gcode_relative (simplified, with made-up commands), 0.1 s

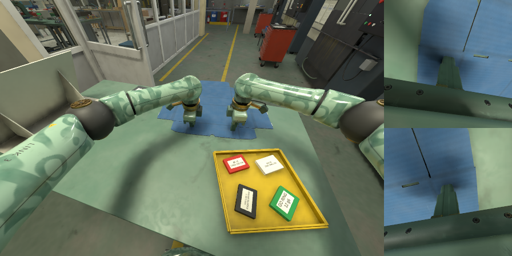R 591 -190 15, 0 -1 -100, -99 15 0, 0. L 616 0 16, 16 -3 -99, 98 -14 17, 0. Base. Head 0 46. Camera 181 0 440, 69 0 -72, 0 -100 0

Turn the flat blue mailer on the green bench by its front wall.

T1 G91 G1 X-6.5 Y4.7 Z0.0 A-0.1 B-0.2 C1.2 S0.0
T2 G91 G1 X-11.0 Y5.0 Z-0.1 A0.2 B1.0 C1.6 S0.7
